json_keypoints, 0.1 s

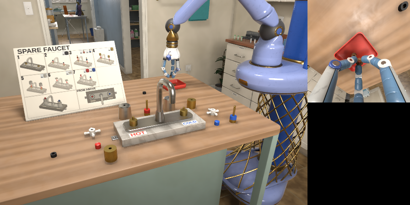R 506 -199 909, 0 0 -100, 40 -92 0, 14, tips 0 -12 147, 14 8 146, -15 8 146. Base. Camera 1046 881 1290, -34 -84 -41, -93 38 -1
{"arm": {"points": [505.6, -198.5, 1028.8, 499.3, -183.2, 908.8, 513.0, -214.3, 908.9], "thumb": [0.0, -12.3, 147.2], "index": [14.0, 7.7, 145.7], "middle": [-14.6, 7.8, 146.3]}, "base": [0.0, 0.0, 0.000]}

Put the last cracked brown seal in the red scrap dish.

{"arm": {"points": [507.0, -194.2, 1000.6, 503.8, -185.4, 880.5, 511.9, -203.7, 880.6], "thumb": [0.0, -8.7, 145.8], "index": [10.6, 6.0, 144.4], "middle": [-10.5, 5.1, 144.3]}, "base": [0.0, -0.1, 0.000]}
